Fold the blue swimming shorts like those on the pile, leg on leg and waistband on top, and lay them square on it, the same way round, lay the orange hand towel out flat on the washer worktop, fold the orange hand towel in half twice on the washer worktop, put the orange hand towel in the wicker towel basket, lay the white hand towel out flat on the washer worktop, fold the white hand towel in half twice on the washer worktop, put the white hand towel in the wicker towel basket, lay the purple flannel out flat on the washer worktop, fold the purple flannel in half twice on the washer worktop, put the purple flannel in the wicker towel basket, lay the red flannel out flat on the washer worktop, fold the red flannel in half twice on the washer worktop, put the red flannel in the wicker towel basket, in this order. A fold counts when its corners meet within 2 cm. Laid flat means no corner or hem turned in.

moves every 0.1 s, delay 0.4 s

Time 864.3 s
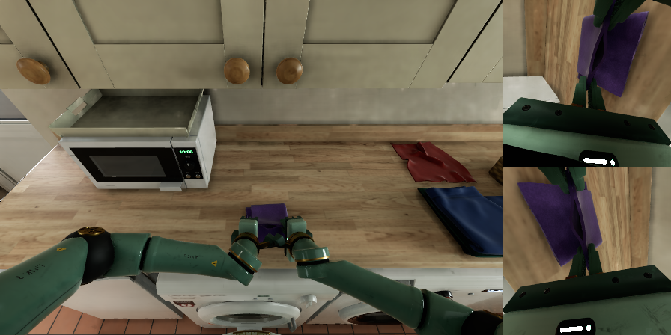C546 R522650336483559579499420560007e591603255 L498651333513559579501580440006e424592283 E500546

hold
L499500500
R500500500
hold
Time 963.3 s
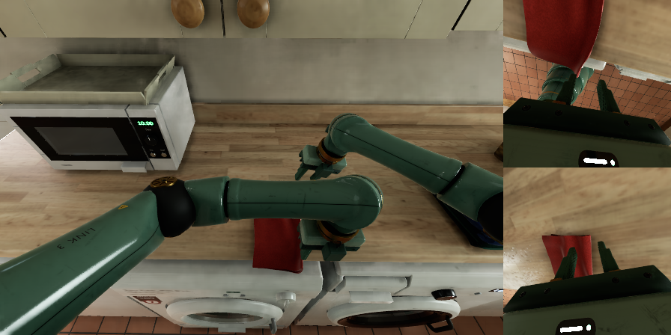C546 R537617356476595519597524505040e598565292 L532618297494600500600506500040e463567296 E500546

R500496496504485492500 L486491497501514500504
R500496496504485492500 L485491497502513500500
R501496496504486491500 L485492497502513500500
R500496496504486491500 L484493497501514500500
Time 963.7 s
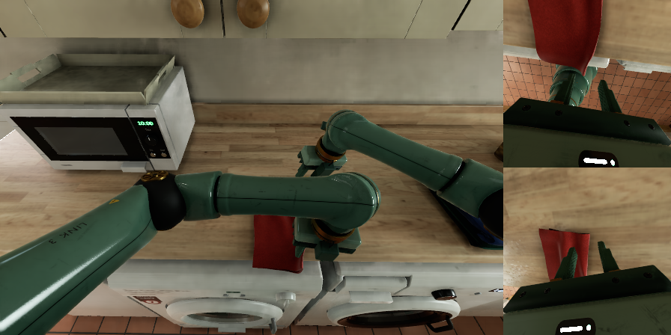C546 R537615355482596520597514521043e597563293 L527614296495600502599505484044e457566298 E500546

R500496495503485492500 L483493497501514500505
R500497495503485492500 L483494498501513500500e484503502
R500498495504486491503 L483495498501513500500
R500498495504486491500 L483497497501514500500
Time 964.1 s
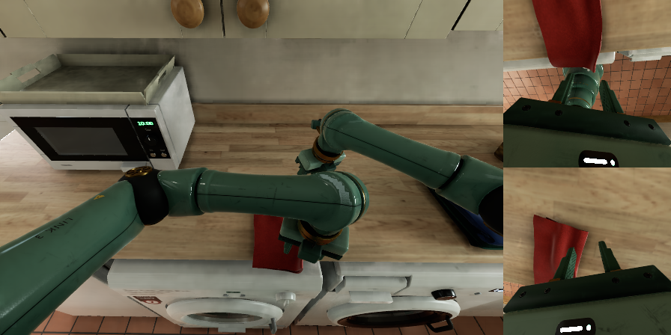C546 R537614353490597523591500542043e597562293 L521611295496600506593505464048e451565300 E500546

R500498495503486492500 L482498497502514500505
R501499494503486493500 L481499498502514501500
R500499494503486494500 L481499499502515502504
R500500494502486495500 L480500498502516503500e484504498
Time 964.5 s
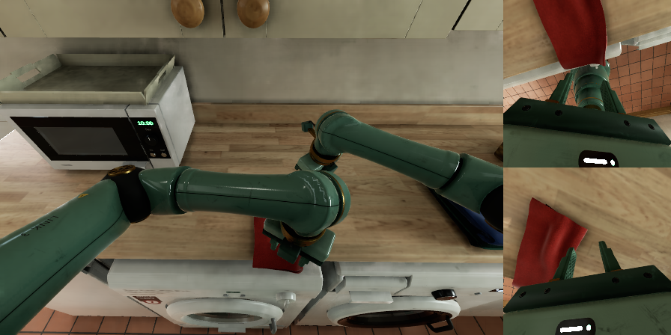C546 R537612351496596527578486561046e597561294 L514608294499600508584506446053e443566301 E500546

R501500493501486495500 L479500498503517503503e484505498
R501500492501486495500 L479500499503517503500e483504498
R502499492502486495503 L478500499503516504504e482503498
R502500492502486495500 L478501499503516504500e481502497
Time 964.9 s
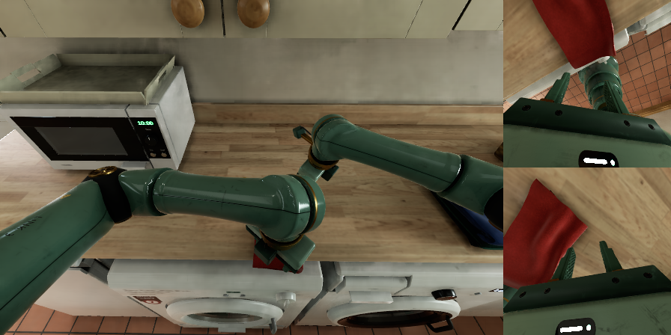C546 R537612349500595531562476575046e598561293 L506608293499599511570508429062e436568300 E500546

R503500491502486495500 L477501498503516503504e478499497
R503500491502486495500 L476501499503517503500
R503501491502486495500 L476502499503517503503
R503501490502486495500 L476503499502516504500
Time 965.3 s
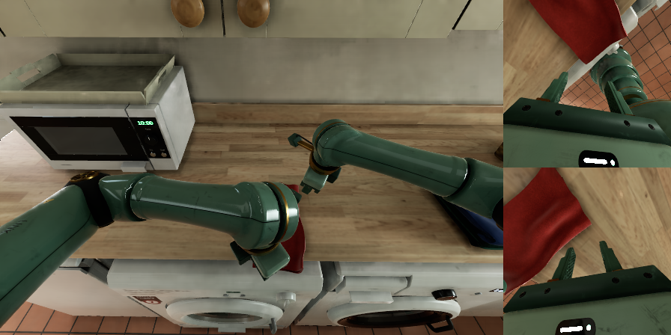C546 R538612346500594534543469585049e600561291 L496608292498599516549515414069e427569299 E500546

R504501490502486495500 L476503500502516504503e475498494
R504501491501488495500 L478503500502514503500
R503502492501490496500 L481502500502512502500
R502501494501492497500 L485502499502509502500
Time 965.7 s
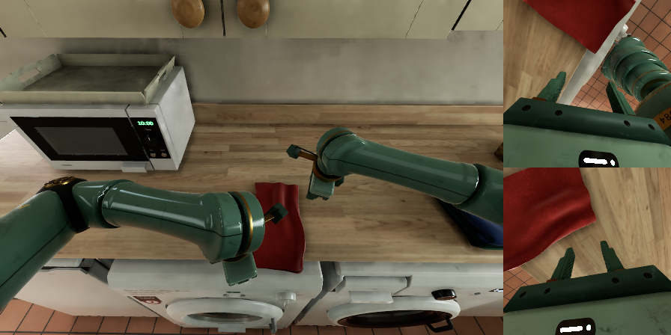C546 R540613342500593537521464591049e604561289 L486609292499598520526520405076e417571296 E500546

R502501495501495498500 L490502500502506502500
R501500497500497499500 L495501500501503501500
hold
hold
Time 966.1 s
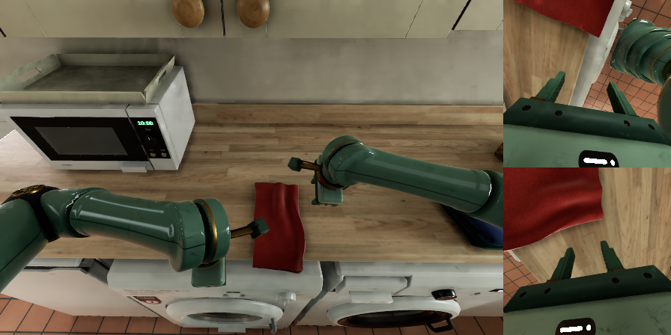C546 R541613338500592539503461592049e606561287 L477610292500597523505523403079e408572292 E500546

hold
R500498500 L500498500e499493502
R500492500e500493499 L500493499e498473508
R500485499e499486498 L500485499e497455511
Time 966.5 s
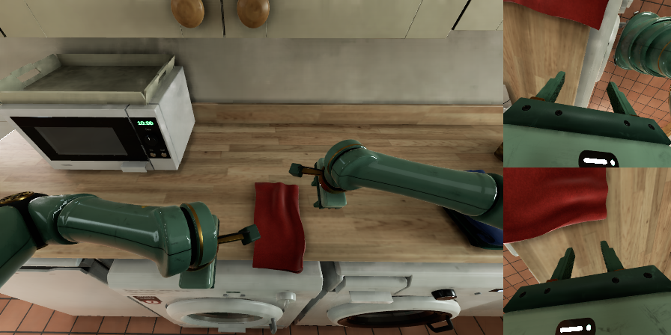C546 R541613338499592539499461592049e607561286 L475610292499597525501525403079e406572291 E500546

R500478499e499480497 L500478499e498447510
R500473499e499476498 L500473499e499445508
R500473499e499476498 L500472500e500449506
R500475500e499477498 L500475500e500456503
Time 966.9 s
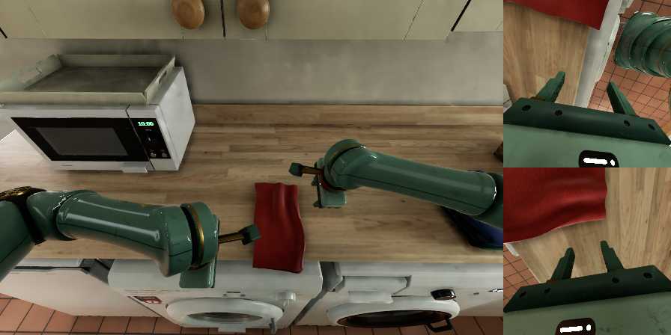C546 R541613338499592539499461592049e607561286 L475610292499597525501525403079e406568293 E500546

R500478500e499479498 L500478500e500463501
R500480500e499480498 L500480499e500467500
R500480499e499480498 L500479499e501466500
R500478499e499479498 L500478500e501464501
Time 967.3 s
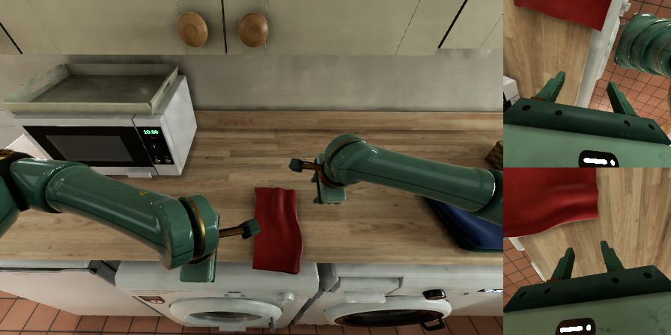C546 R541611340499592539499461592049e606560288 L475609294499597525501525403079e406551299 E500546

R500479500e499480498 L500479500e502464501
R500481500e499481498 L500480499e502465501
R500484500e499482498 L500484499e503468500
R500491500e499488498 L500491500e503474501
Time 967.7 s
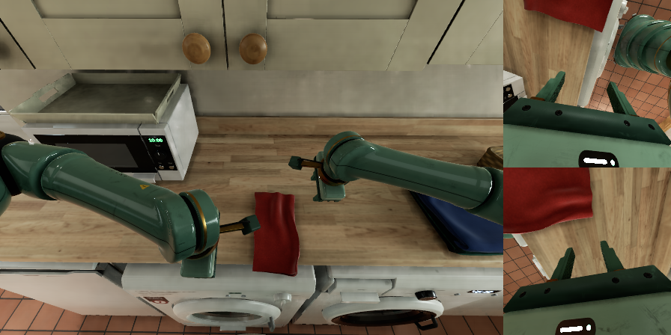C546 R541612342500592539499461592049e606560288 L475609296499597525501525403079e406546301 E500546

Le502486501
L500499500
hold
hold
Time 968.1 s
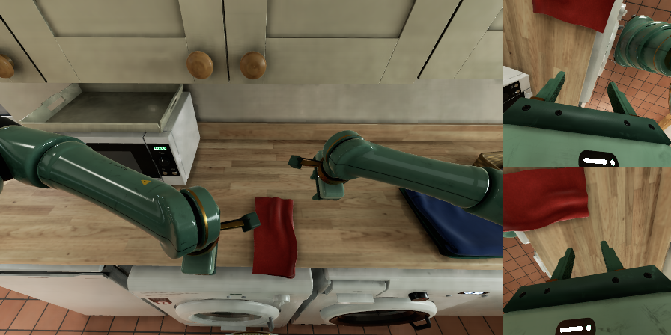C546 R541613343499592539499461592049e605561288 L475610297499597525501525403079e408541302 E500546

hold
R499502494502497498500 L501507501500500499503
R497506488504493496500 L501515503501500499504
R497511483505489494500 L502522505502501499500
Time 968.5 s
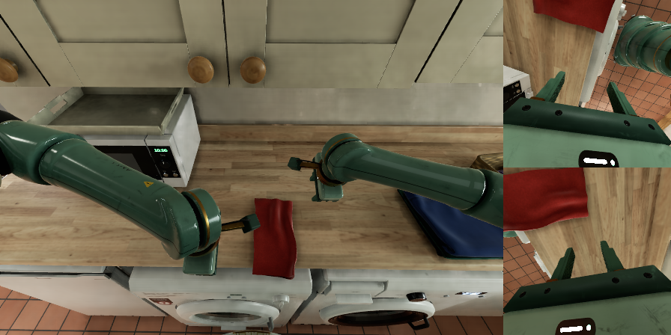C546 R541614343499592539499461592049e605562288 L475611297499597524501524403079e408541303 E500546

R496513480506487493500 L503525506503501498500
R496514479507486493500 L502526505503500498500
R496514479507485492500 L502525504503500498503
R495514479507486492500 L502523504504501498500
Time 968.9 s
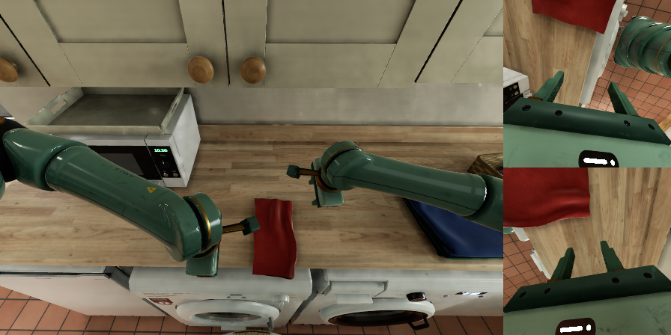C546 R541616339500590543488457590049e606564287 L476617298501597526501526403083e408546302 E500546

R495514479507487491500 L501521503505501498500
R495514479507487490500 L502519503506501498500
R495514479506487490500 L502518503507501498500
R496514480506487490500 L502517502507501498500
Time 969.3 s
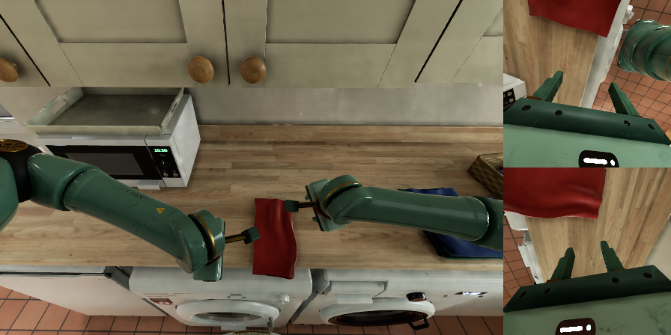C546 R539622330500585553465451580049e607569283 L477628301503595530501530405086e407555300 E500546

R496514480507487490497 L502516502507500498500
R495514480507487490500 L503516502507500498500
R495514481506487489500 L503515501507501498503
R494513482506488490500 L502514501507501499500
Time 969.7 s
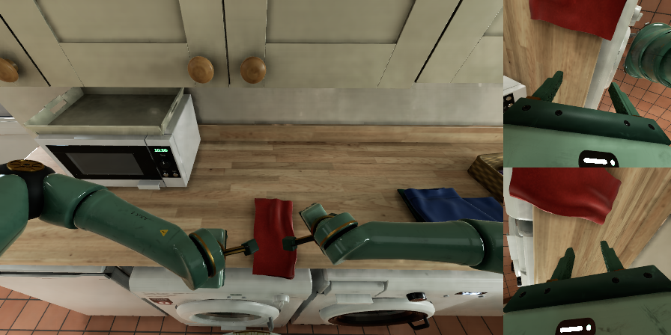C546 R537629321501579561443451566049e606574280 L478636302506592539500539408086e408563297 E500546

R494513483507488490500 L502512501507501499500
R495513483507488489500 L503511501506501498500
R495511483506489488500 L503510500506501498500
R494510482506490487500 L502508500507500499500
